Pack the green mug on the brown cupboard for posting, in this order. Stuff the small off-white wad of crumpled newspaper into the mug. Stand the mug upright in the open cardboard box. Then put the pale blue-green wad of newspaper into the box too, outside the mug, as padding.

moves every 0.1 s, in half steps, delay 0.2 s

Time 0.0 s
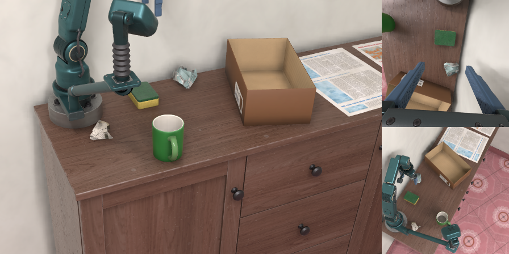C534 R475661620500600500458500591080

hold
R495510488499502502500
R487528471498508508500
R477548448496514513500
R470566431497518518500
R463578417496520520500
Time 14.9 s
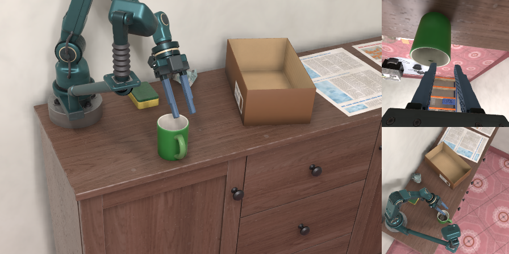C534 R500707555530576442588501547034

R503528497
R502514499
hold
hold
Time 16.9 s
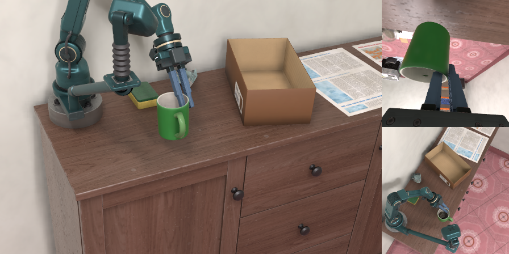C534 R500696554531577444588500548010

hold
hold
R506462502500488500500
R515424506500478500500
R537394515500464500500
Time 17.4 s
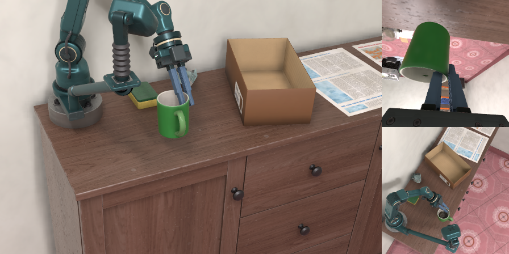C534 R501693554532577444586500550010

R562388524498456499500
R592406535498452499500
R616428544498450499500
R632458554498450499500
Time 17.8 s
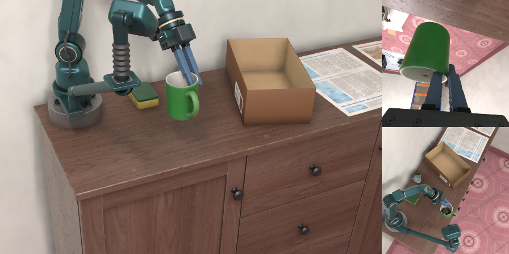C534 R509678557542577452575500566010

R637476566498448499500
R632490585498450499500
R620496603498450499500
R603498619498454499500
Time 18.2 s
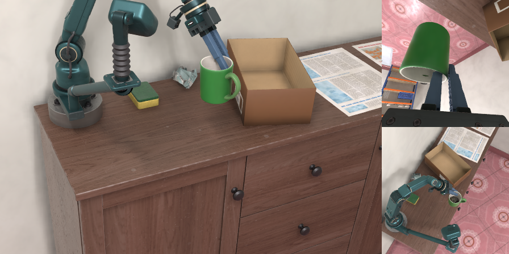C534 R532673569554577467552500585010

R590498630499456498500
R574498640499458498500
R563500643499460498500
R548510637500460500500
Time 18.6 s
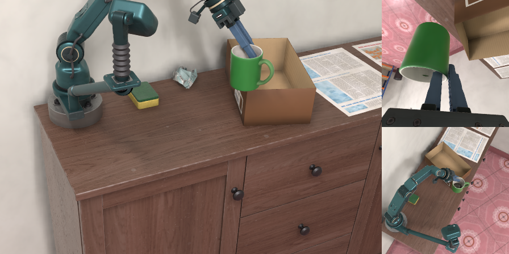C534 R547673589561577480530500595010

R538526623500460500500
R527556595500460500500
R518586568499462498500
R509612540498464499500
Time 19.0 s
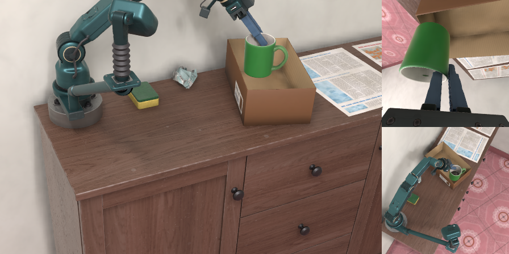C534 R553677606564577493511500599010

R502626521500466500500
R497622510500470500500
R497612503500474500500
R498592501498478499500
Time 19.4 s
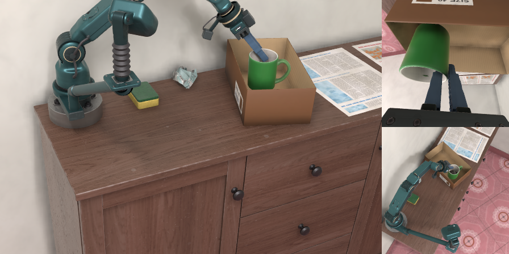C534 R554698612564576507490500599010

R498574501498482499500
R498554499498486499500
R498538499500490500500
R498524499
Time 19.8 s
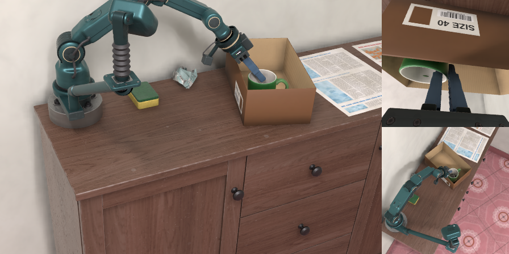C534 R554709612563576513480500598010

hold
hold
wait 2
R500506500500500500540
R500506500500500500540
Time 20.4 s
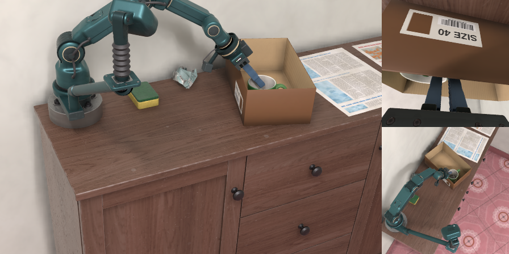C534 R554711612563577514478500598010

R500504500500500500537
hold
R500502500
hold
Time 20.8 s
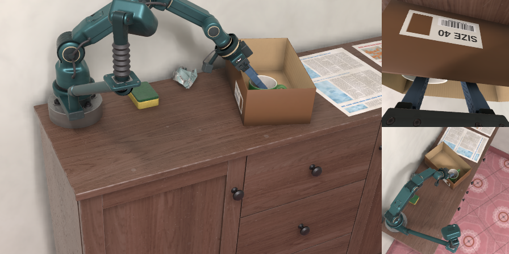C534 R554712612563577514478500598055

R498498499500496500500
R494484498498488501500
R488468499493478502500
R479446500490466505500
R475436501488458507500
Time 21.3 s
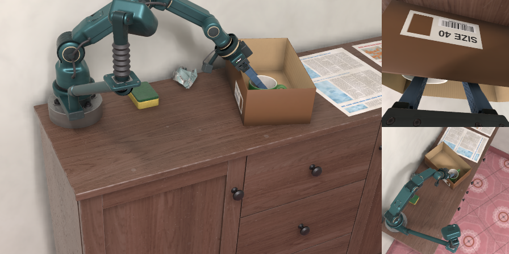C534 R553711612562577515475501597055

R476434504488454507500
R479442507488452507500
R475452514486452506500
R465464519486452506500
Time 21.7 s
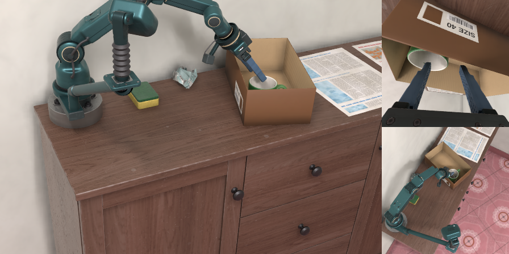C534 R549700612554581524451506587055

R450474529486452506500
R437484538485452508500
R419492550485450508500
R405500556485450508500
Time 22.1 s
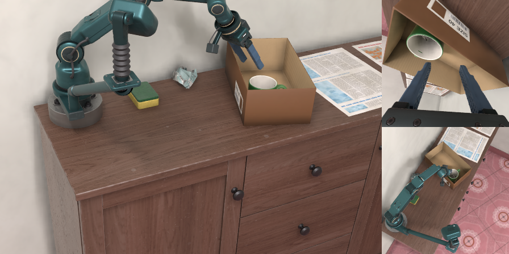C534 R544695615545584530432510573055

R398504560485450508500
R400506559485452508500
R405508554487452509500
R411510549487452509500
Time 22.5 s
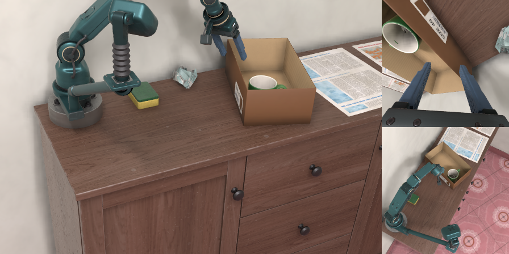C534 R527695626531589533413512548055

R418510545487452509500
R426512541485452508500
R434512535486450506500
R439514530486450506500
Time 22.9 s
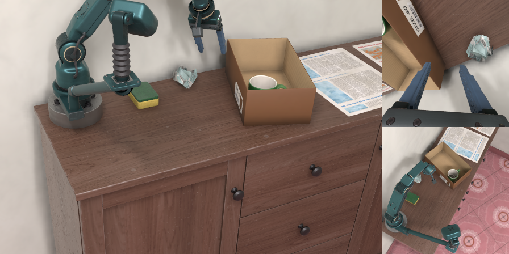C534 R514697633518593533403511522055

R447516526487450509500
R454518522485452508500
R462520516485452508500
R470520512488454507500
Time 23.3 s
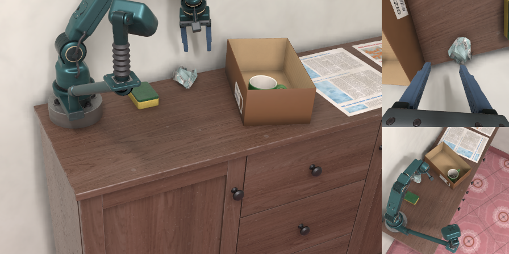C534 R505699638506596529400508494055

R477518508488458507500
R484516506490462505500
R489516503490468505500
R494512500493474504500
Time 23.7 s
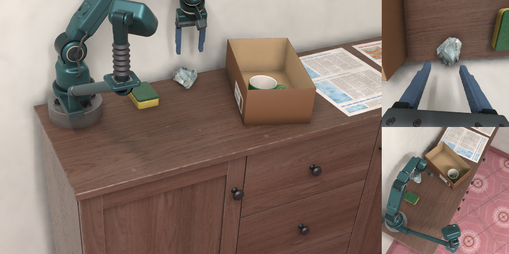C534 R501702640496597522405503470055

R496508499
R498504499
hold
hold
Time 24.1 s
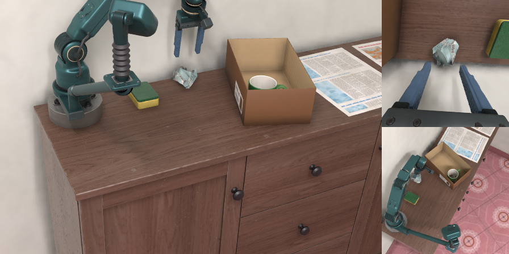C534 R500704640492598518408500460055

R499520504500492500525
R496540507500484500500
R494564513500480500500
R492578514500480500500
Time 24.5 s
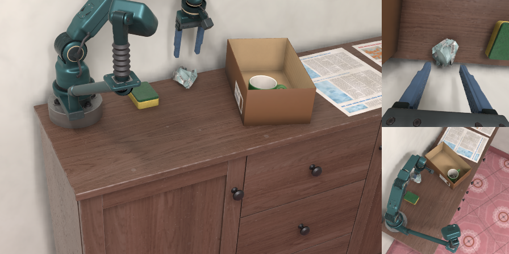C534 R500705640492598518409500458076

R491582516
R492578514
R492568512
R493558510
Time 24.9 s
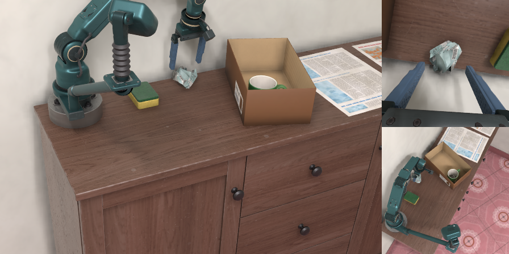C534 R499717642490598517414500449080

R496546507
R496536505
R499522504
hold
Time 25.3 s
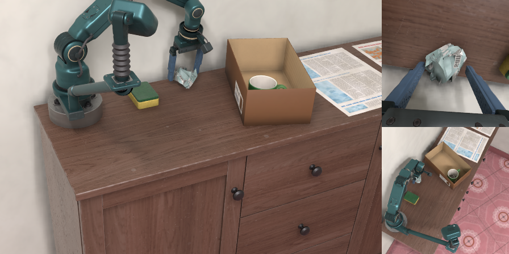C534 R498727644490598517414500449080

hold
hold
hold
R500500500500500500468
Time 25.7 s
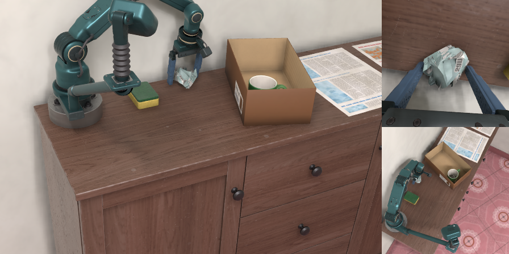C534 R498728644490598517414500449080

hold
hold
hold
R501488498
R501466496
